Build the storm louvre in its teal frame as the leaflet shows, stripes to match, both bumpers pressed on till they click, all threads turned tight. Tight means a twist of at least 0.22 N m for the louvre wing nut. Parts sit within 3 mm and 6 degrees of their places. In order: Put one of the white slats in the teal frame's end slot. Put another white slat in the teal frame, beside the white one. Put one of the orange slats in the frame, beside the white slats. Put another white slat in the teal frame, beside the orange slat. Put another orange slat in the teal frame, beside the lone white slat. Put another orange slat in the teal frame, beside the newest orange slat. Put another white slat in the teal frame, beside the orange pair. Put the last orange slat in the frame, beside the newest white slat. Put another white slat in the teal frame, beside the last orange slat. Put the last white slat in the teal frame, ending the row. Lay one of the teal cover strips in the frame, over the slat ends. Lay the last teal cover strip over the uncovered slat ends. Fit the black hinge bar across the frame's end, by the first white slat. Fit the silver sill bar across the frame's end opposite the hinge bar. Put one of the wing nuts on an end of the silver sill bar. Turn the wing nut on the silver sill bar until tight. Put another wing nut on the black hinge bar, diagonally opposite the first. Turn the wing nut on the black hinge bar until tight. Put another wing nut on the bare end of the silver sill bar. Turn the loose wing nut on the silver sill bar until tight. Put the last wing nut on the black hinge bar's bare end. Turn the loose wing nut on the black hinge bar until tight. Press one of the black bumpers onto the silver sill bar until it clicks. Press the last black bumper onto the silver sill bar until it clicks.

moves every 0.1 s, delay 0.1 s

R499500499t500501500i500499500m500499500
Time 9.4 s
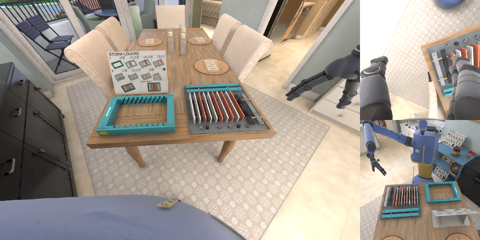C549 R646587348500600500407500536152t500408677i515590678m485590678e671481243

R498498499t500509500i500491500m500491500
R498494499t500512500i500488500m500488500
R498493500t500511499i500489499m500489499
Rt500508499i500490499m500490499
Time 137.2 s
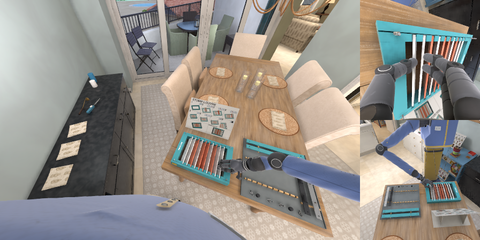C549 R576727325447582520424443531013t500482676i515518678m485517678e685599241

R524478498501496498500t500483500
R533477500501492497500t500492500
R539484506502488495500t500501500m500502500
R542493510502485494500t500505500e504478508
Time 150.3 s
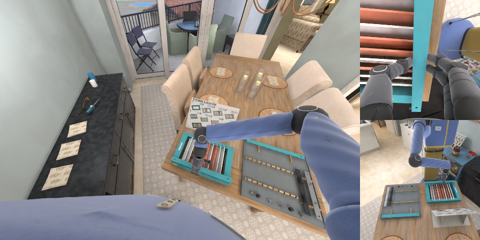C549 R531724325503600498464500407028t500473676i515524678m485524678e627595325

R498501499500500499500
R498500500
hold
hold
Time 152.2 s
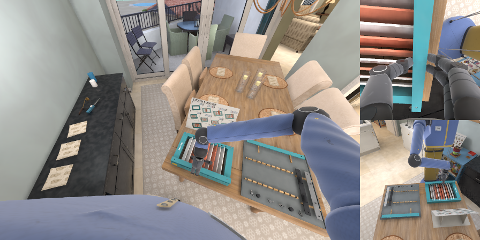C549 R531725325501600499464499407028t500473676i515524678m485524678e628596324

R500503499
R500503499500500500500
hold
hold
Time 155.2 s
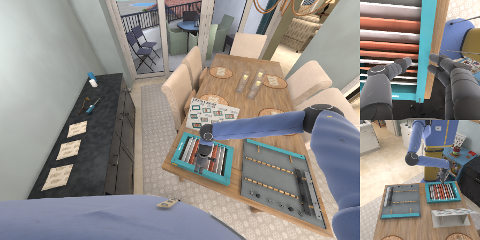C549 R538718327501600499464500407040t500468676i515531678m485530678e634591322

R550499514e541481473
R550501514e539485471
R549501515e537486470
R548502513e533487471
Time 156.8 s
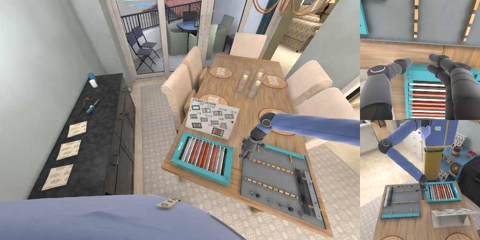C549 R623719352501600499463499407040t500468676i515531678m485530678e675571283

R549501514
R549501514
R549501514e503496495
R549501514e501496499
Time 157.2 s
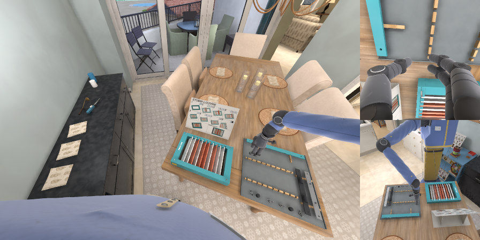C549 R645720358501600499463499407040t500468676i515531678m485530678e677570278

R549501514e500499500
R549502514e499501501
R549502513501501500500e498502504
R549501514
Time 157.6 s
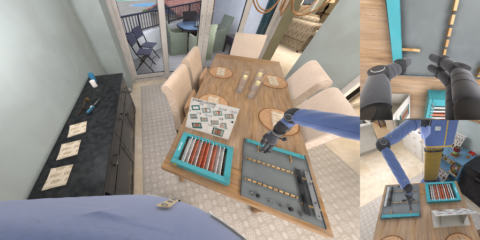C549 R666720364501600499463499407040t500468676i515531678m485530678e678569278

R549502514
R546505513
R538512510
R527520507
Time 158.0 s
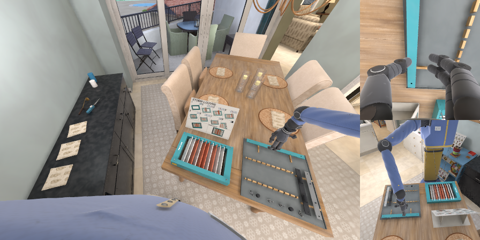C549 R687722370500600499463499407040t500468676i515531678m485530678e675572281

R513523504
R504520502
R499511500
hold
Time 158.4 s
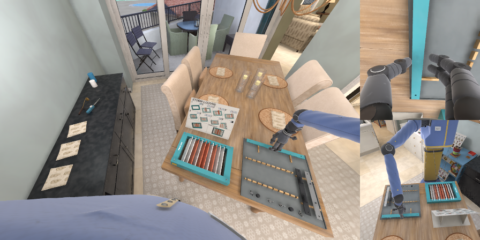C549 R693731372500600499463499407040t500468676i515531678m485530678e671579286

R499499499
hold
hold
hold
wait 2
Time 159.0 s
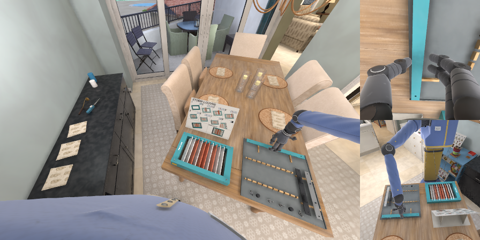C549 R693731372501600500463500407040t500468676i515531678m485530678e671579286

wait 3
R500507501
R500514502500501499500
R499516501
R499512500t500504500i500496500m500496500
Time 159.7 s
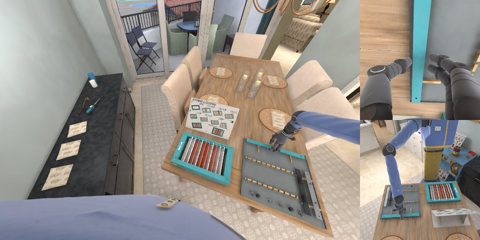C549 R693734373501600500462500407040t500468676i515531678m485530678e670582287

R499508500500500500500i500495500m500495500
R499505499t500504500i500495500m500495500
Rt500499500i500495500m500495500
Ri500495500m500499500
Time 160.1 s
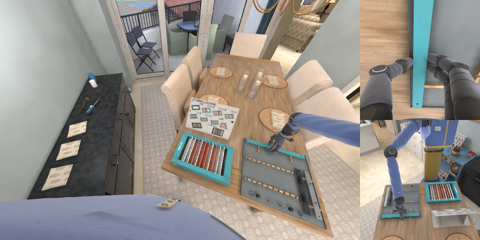C549 R694738373501600499462500408032t500471676i515526678m485526678e668585289

Rt500504499i500497499m500497499
Rt500514496i500493497m500491497
Rt500522493i500487495m500485495
Rt500523491i500484494m500483494
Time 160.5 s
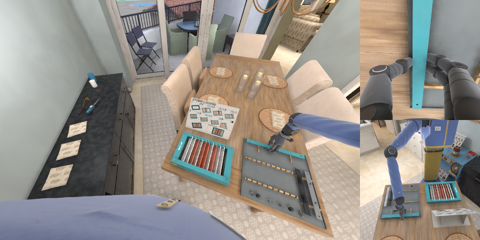C549 R694739373501600499462500408029t500473676i515524678m485524678e668585289

Rt500522492
Ri500483494m500482494
hold
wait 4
R499490499
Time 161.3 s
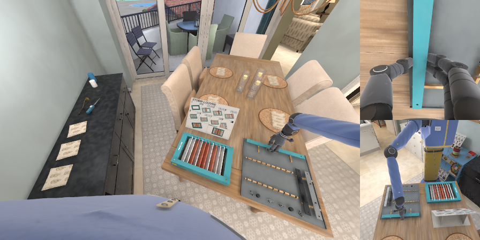C549 R694739373501600499462500408028t500474676i515524678m485524678e668585289

R499480499
R499469499
R497463498
R493459493e512471489
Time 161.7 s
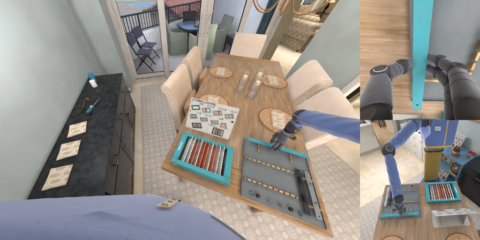C549 R693729372501600500462500408028t500474676i515524678m485524678e671580286

R486461485e515471482
R477473474e517478475
R469488464e516486473
R463496461e515494471
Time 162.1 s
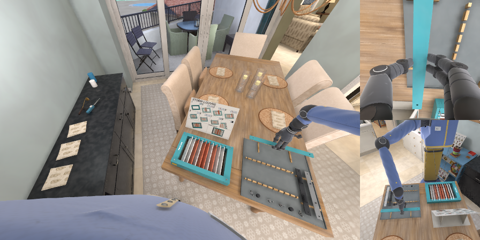C549 R686716365502600500462501408028t500474676i515524678m485524678e678568276

R461498464e512497475
R457500470e508499482
R453499479e503499493
R449500490e498503504
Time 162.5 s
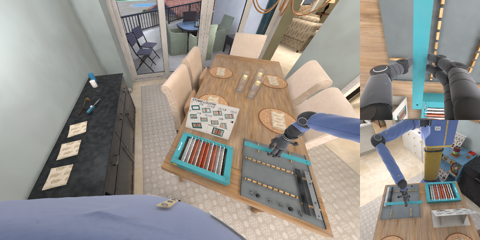C549 R669715351502600500462501408028t500474676i515524678m485524678e684565265

R447499500e493504516
R448501508e490505522
R449501513e487506527
R450501515e485506529
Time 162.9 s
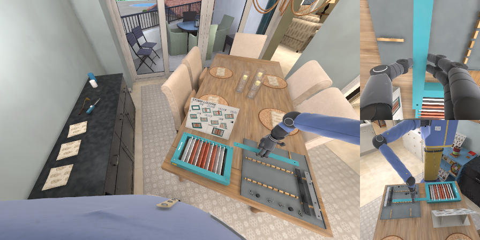C549 R648715352501600500462500408028t500474676i515524678m485524678e682566270

R450500516e483505531
R449500517
R449500516499499500500
R450500515
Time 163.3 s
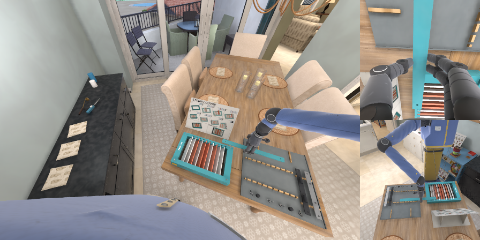C549 R627715359501600500462500408028t500474676i515524678m485524678e675569282

R450500516
R449501516e476504532
R450501516
R450500516
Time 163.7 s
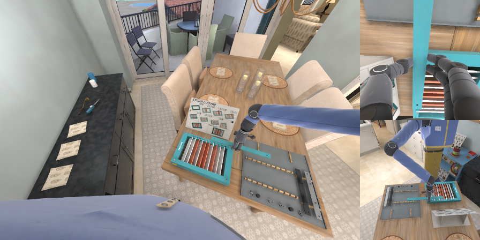C549 R606716366501600499462499407028t500474676i515524678m485524678e665572296

R449500516
R449500516
R449501515e467506531
R450501516e466505530
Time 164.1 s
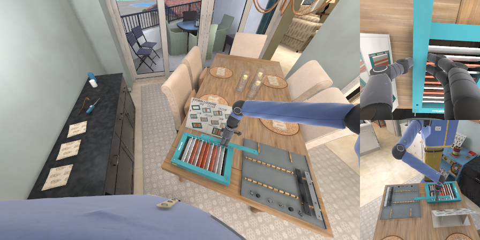C549 R585716373501600499462499407028t500474676i515524678m485524678e654575309

R449500517e465505529
R450501516
R452501515
R457502513
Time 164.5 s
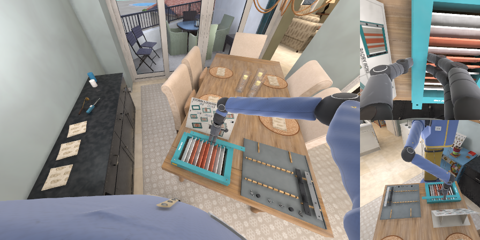C549 R564716380501600499462499407028t500474676i515524678m485524678e639578321

R463504511
R476510507
R488514503
R496510501
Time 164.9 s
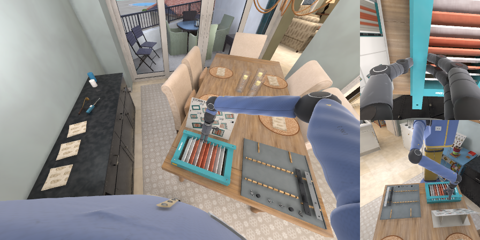C549 R552719384501600498462499407028t500474676i515524678m485524678e627582328

R498503500
hold
R498500499500500499500
hold
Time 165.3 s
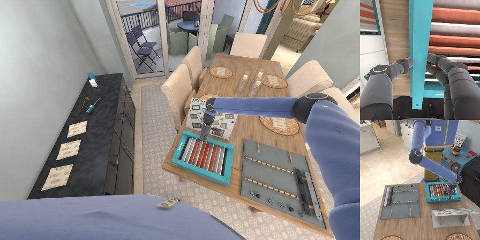C549 R551721385501600499462499407028t500474676i515524678m485524678e626583329

hold
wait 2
R499501499
R499501499
R499501499
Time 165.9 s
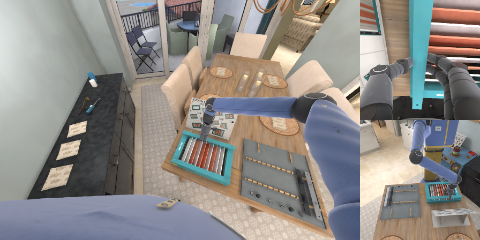C549 R551721385502600499462499407028t500474676i515524678m485524678e625583329

hold
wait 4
R501501504
R503502509500500499500
R503503508
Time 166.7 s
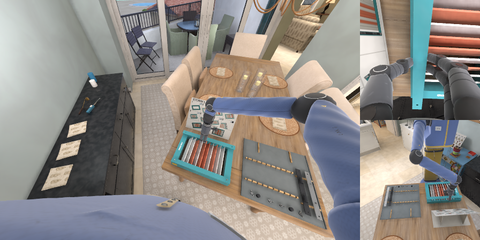C549 R552721386502600499462499407028t500474676i515524678m485524678e625584329

R501504505499500499500
R500504502
R500504500500500499500
R499503499
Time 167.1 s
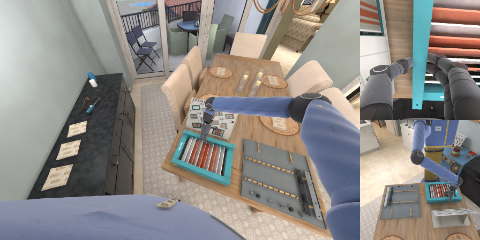C549 R553723388503600498462499407028t500474676i515524678m485524678e623584330

R497502500500500499500
R498501500
R499502499
hold
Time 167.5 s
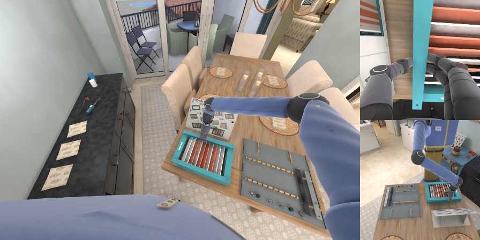C549 R552724388504600498462499407028t500474676i515524678m485524678e622585331

hold
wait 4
R500501500
R500502500
R499503500501499501500
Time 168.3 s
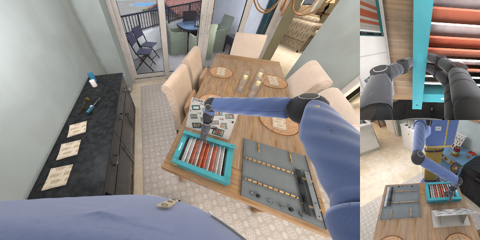C549 R553724388504600498462499407028t500474676i515524678m485524678e622585330

R499503500
R500502499501500501500
R500501498e502496500
R499501498500501500500e500496501
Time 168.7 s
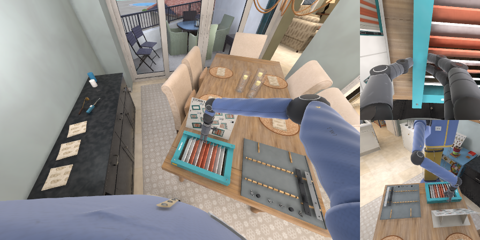C549 R553725388502600499463500407028t500474676i515524678m485524678e623586330

R497501499e498500501
R497501500
R498501501
R499502500500500501500
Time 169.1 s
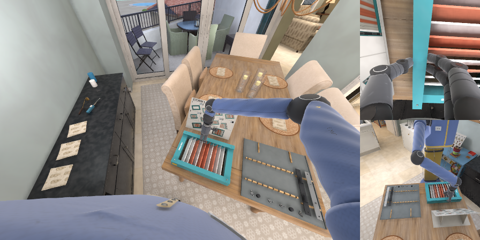C549 R552726388502600499462499407028t500474676i515524678m485524678e623586330

R500503499
hold
hold
hold
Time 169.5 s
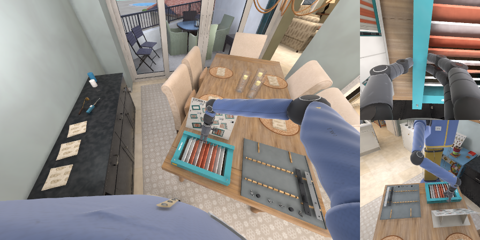C549 R553726388501600498462499407028t500474676i515524678m485524678e623586329

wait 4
R499503500
R499506500
R499508499
R499507499
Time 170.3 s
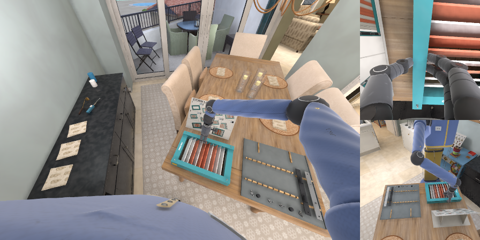C549 R553728388501600498462499407028t500474676i515524678m485524678e623587330

R499505499
R499503499t500516495i500487496m500486496
Rt500505499i500496499m500495499
Rt500499500i500501500m500501500
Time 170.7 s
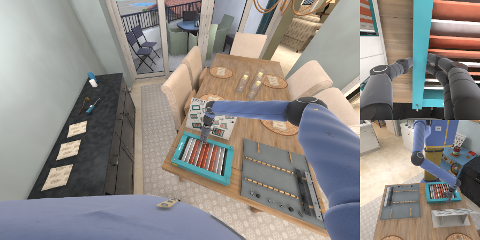C549 R553730388501600499462499407030t500473676i515525678m485525678e622588329

Rt500498500i500502500m500502500
R499501500t500497500i500503500m500503500
Rt500497500i500503500m500503500
hold
Ri500503500m500503500
hold
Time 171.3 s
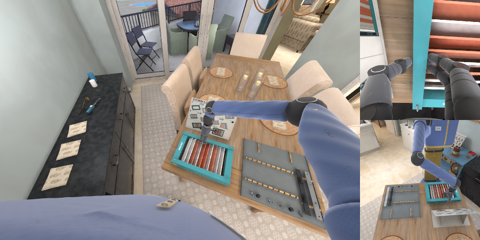C549 R553730388501600498462499407038t500468676i515529678m485529678e622588329

hold
R499499499i500499500m500499500
R500489499t500503499i500497499m500496499
R502478498t500500501i500499500m500499500
R510471493501503500500t500503500i500498500m500498500
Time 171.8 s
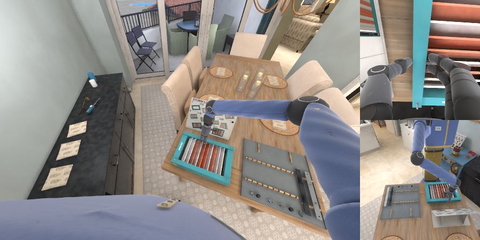C549 R553727388501600499462499407036t500470676i515529678m485528678e623587329

R520471486500506500500t500500501i500500501m500501500
R533481479500509500500e536485480
R541492474500512500500t500499500i500501500e540491474
R545500472499513500500e541498469
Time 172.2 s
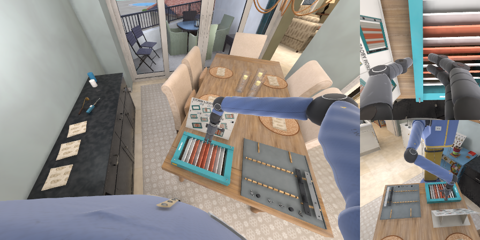C549 R564717381501600500453500412037t500470677i515529679m485529678e635580324

R545502472499513500500e539498468
R545502472500513500500
R545502472500513500500
R545502471499513500500
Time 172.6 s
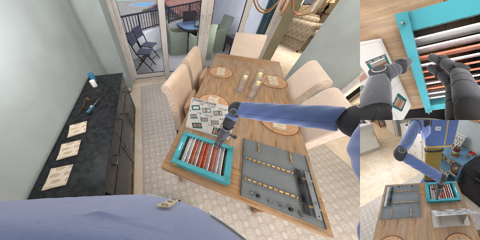C549 R583717370501600500437500423037t500469677i515529678m485529678e652579310

R545502472499513500500
R545502472500513499500e532495462
R545502472500513499500e530495461
R544502471500513500500e529495459
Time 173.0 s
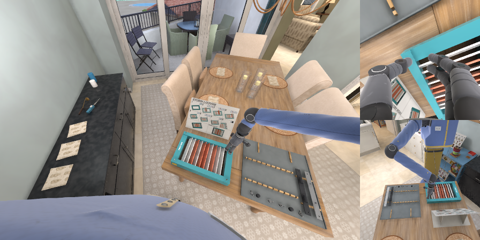C549 R603718358501600499423500436037t500469677i515529678m485529678e666579294

R544502472500513500500e527494459
R545502472500513500500
R545501472500513500500
R545502472500513500500
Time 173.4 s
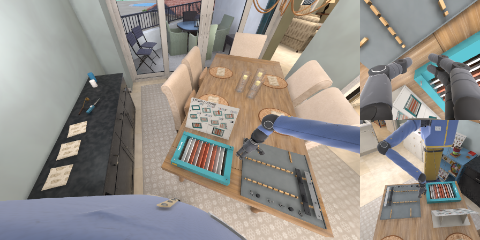C549 R622718346500600499412500453037t500469677i515529678m485529678e678577276

R544502472500513499500
R544502472500513499500e517494459
R544502472500513500500e515492461
R545501472500513500500
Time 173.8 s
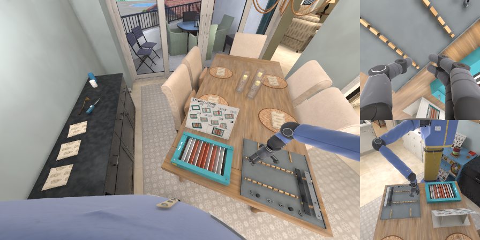C549 R642719334501600499404501471037t500469677i515529678m485529678e686576258

R545502471500513500500
R544502472500513500500
R545502472500513499500
R545501472500513499500e507494465
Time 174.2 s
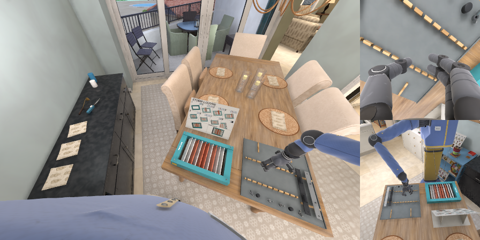C549 R661720322500600499401500490037t500469677i515529678m485529678e691574241

R544501472500512499500e506492467
R545501472500513500500e505494467
R544502472501513500500e504496468
R545501472501513499500
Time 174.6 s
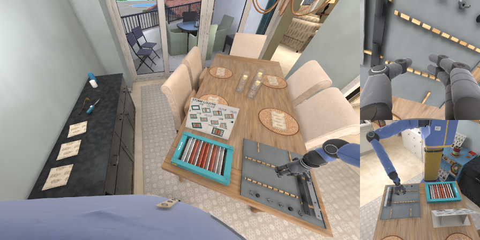C549 R681721311500600499400500509037t500469677i515529678m485529678e694572226

R546501471500513499500
R544502473500513500500
R542505473500512500500
R536513477500510499500e500501490
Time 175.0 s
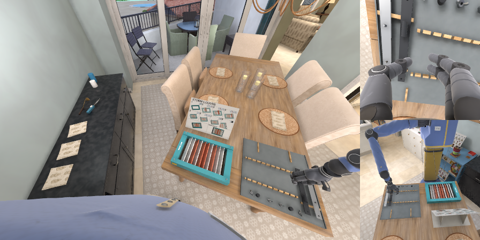C549 R700721299500600500404500528037t500469677i515529678m485529678e694570214

R526520483500508499500
R513522492
R504520496500502499500
R500512499
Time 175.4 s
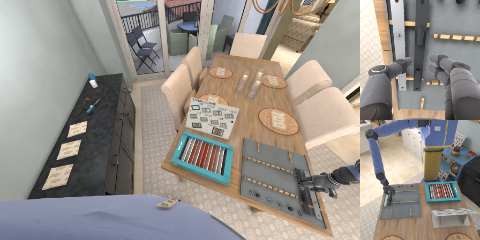C549 R710729293500600499407501537037t500469677i515529678m485529678e694572212

hold
hold
hold
hold
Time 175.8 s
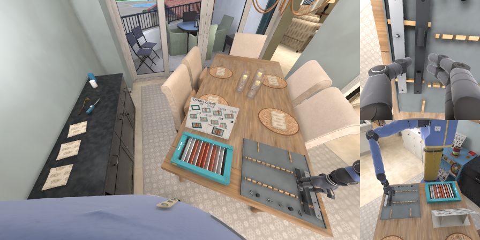C549 R710731293501600499407501537037t500469677i515529678m485529678e694573212

hold
R498500501
R498499501
hold
hold
